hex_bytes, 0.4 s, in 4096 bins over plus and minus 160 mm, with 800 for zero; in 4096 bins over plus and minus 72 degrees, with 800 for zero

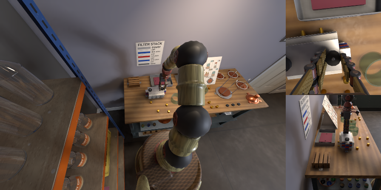R 192 812 623, 0 100 0, 100 0 2, 33. Base. Camera 928, 0 83 55, 100 0 0

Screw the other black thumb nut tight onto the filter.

7FB800801806801D4DD49800800800
